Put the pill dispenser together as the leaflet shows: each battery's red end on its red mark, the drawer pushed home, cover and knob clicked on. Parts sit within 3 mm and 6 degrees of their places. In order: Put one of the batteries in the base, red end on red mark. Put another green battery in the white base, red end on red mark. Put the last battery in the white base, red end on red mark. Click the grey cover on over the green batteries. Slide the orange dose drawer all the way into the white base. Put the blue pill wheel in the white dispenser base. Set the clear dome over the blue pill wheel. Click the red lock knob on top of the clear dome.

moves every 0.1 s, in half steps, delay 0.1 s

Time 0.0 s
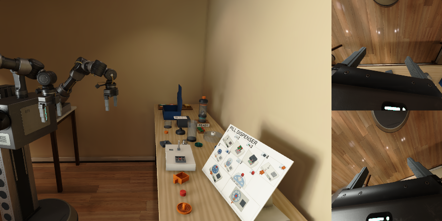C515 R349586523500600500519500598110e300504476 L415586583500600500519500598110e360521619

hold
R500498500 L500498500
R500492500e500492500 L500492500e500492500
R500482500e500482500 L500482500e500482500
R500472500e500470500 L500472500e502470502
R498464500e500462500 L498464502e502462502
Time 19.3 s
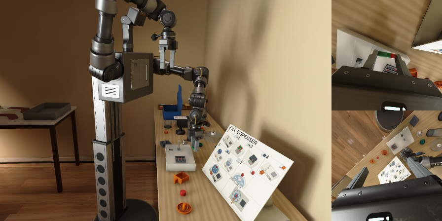C515 R504514512500600500538500592110e446432476 L542633531500600500516500401049e553532580

L437516447500522500500
L460518465500516500500
L483512484
hold
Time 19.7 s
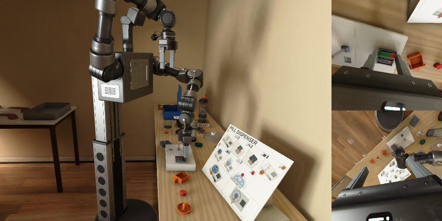C515 R503514512500600500538500592110e446432476 L530636521500600500502500400049e545535570

hold
hold
hold
L498510502500502500500
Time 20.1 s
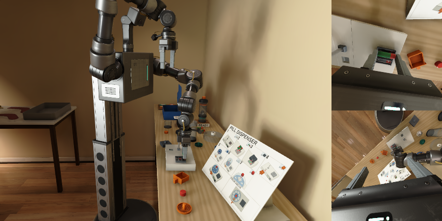C515 R504514512500600500538500592110e446432476 L530636521500600500501500400049e545535570

L495520503500504500500
L497524504
L500518502e499522506
L500510500e502518511
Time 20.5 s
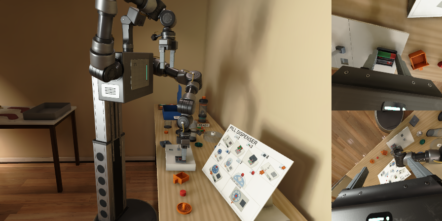C515 R504514512500600500538500592110e446433476 L530640521500600500500500400049e544538571

hold
L500500500
hold
hold
L500500500500500500510
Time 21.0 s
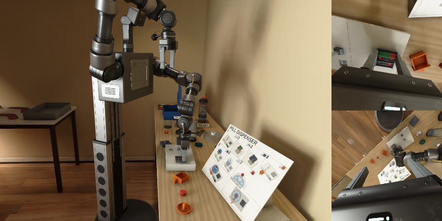C515 R504514512500600500538500592110e446433476 L530641522500600500500500400049e544539571

hold
hold
hold
hold
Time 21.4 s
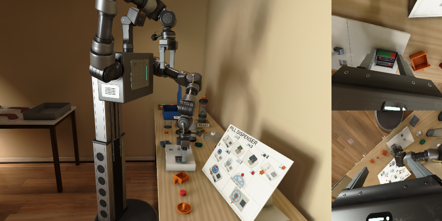C515 R504514512500600500538500592110e446433476 L530641522500600500500500400059e544539571

hold
L502496502
L507486507500502500500
L520482520500506500500
L537484538500512500500
L560490559500518502500
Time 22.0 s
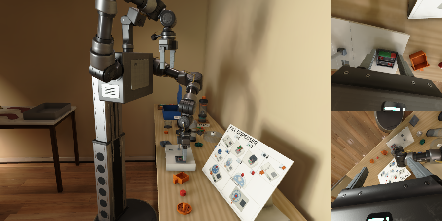C515 R503514512500600500538500592110e446433476 L532638524500600500497500400059e548537575

L580490577500524502500
L594490592500528500500
L597490597500532500500e556464589
L597490597500532500500e549464589
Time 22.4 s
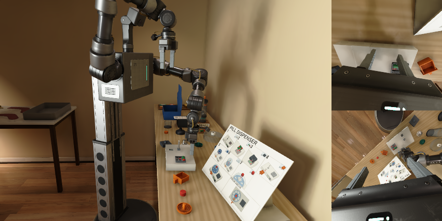C515 R504514512500600500538500592110e446433476 L548637539500600500481500402059e559531591

L597488597500532500500e543466590
L594490599500530500500e537470591
L596488599500532500500
L592490602500532500500e526488595
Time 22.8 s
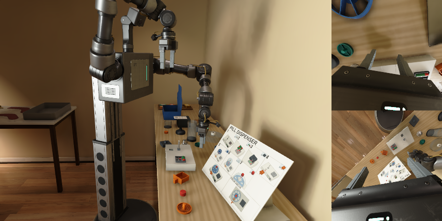C515 R504514512500600500538500592110e446433476 L566635559500600500460500408059e567525609

L585490607500532500500e521492598
L575490613500530500503e516494601
L567488622500532500500e511496610
L552488627500532500500e503494615
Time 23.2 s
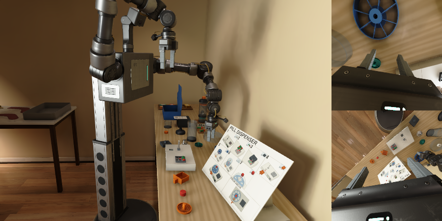C515 R504514512500600500538500592110e446433476 L582633580500600500441499419060e570524629

L539488632500532500500e497490616
L524488633500530498500e491494618
L512488635500530498500e481500625
L499490636500532500500e470500629
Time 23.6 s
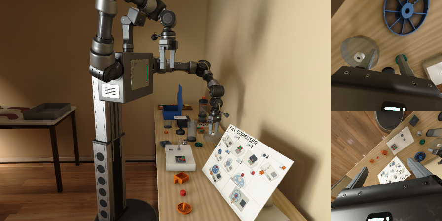C515 R504514512500600500538500592110e446433476 L589630606500600500426500433062e567522653

L489490636500532500500e463500625
L481492637502532500500e453504623
L477492636502532500500e449498614
L477498636500532500500e439502612
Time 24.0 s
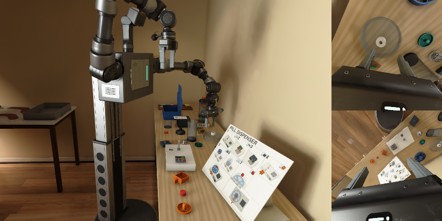C515 R504514512500600500538500592110e446433476 L586628633500600500413500451062e558522677

L477502636500532500500e437504602
L477514636500532500500
L478522632500532500500
L478540620500530500500e447518559
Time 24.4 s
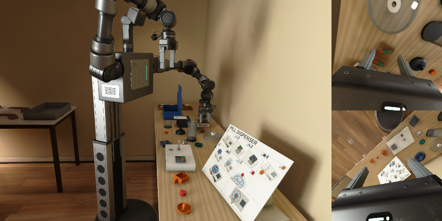C515 R504514512500600500538500592110e446432476 L581630659500600500404500471062e545523695

L482554598502526500500e462524537
L488560571502522500500e483528515
L494554540500518500500
L499536514
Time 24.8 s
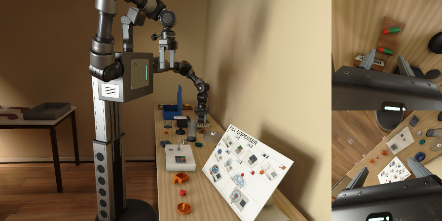C515 R503514512500600500538500592110e446433476 L578640677500600500401500487062e540528700

L500518502500506500500
hold
hold
hold
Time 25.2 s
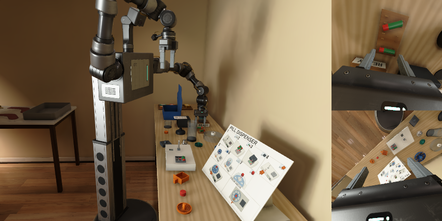C515 R504514512500600500538500592110e446433476 L578643678499600500400499491062e541529699

L500512500500498498500
L500524500
L500530500
L500526500
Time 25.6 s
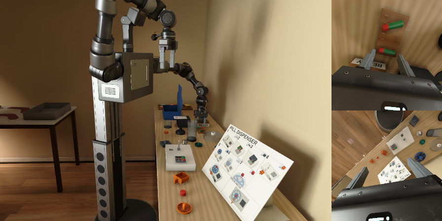C515 R504514512500600500538500592110e446433476 L578646678500600500400500490062e542531698

L500518500
L500510502
L500504500
L500502498500500500483
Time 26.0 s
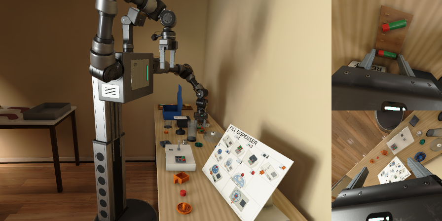C515 R504514512500600500538500592110e446433476 L578650678500600500400500490062e542532697

hold
hold
hold
L500496500
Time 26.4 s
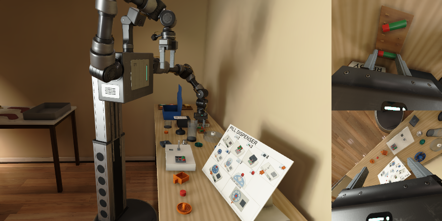C515 R504514512500600500538500592110e446433476 L578650678500600500400500490050e543533697

L498478498500498500494
L500456492500494500500
L504432472500486500500
L507422446500480500500
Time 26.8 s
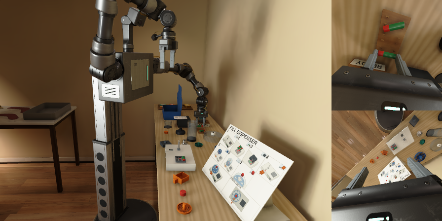C515 R504514512500600500538500592110e446433476 L578643676500600500401500486049e541529699

L511426413500474500500
L515442387500470500500
L518464371500468502500e558490434
L519478365500468502500e566498417
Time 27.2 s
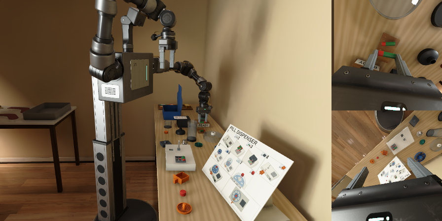C515 R503514512500600500538500592110e446433476 L581631657501600500405501468049e547526693

L519488363500470502500
L517496365500470500500
L517500365500470500500
L515502364500468500500
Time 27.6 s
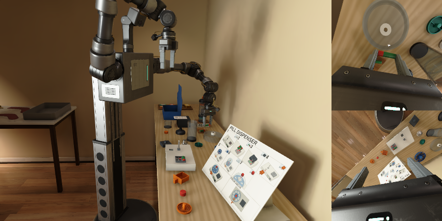C515 R504514512500600500538500592110e446433476 L585630630500600500414500449049e559528674

L511502364500468500500
L503504362500468500500
L493504364500470498500
L480504367500470498500e518516389
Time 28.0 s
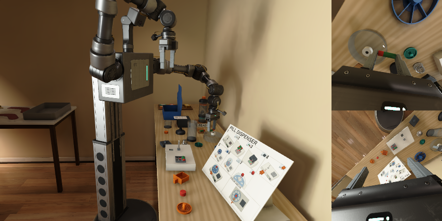C515 R504514512500600500538500592110e446433476 L587630603500600500427500432049e566532652

L465504369498470500500e511516392
L454504372498468500500e505518393
L441504378500468500500
L430502382500470500500
